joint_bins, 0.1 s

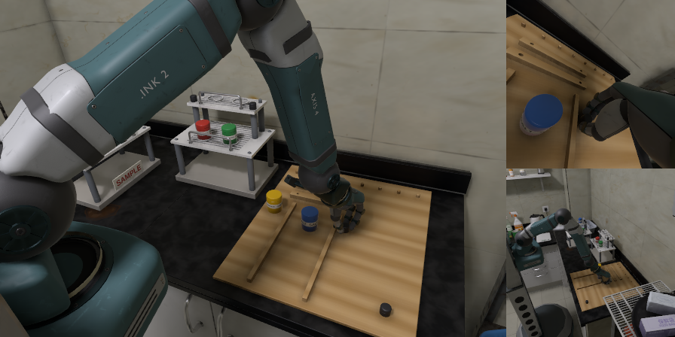R joints 38 56 107 -20 0, 511 -329 28, 0 0 -100, 79 -61 0, 13, tips 15 34 123, 24 62 125, 6 62 125. Torso joints 712. Base. Camera -147 -313 601, 81 24 -53, 25 -97 -6

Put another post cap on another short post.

128 122 131 131 128 0 128 129 128 128 128 128 128 128 128 128 128 128 128
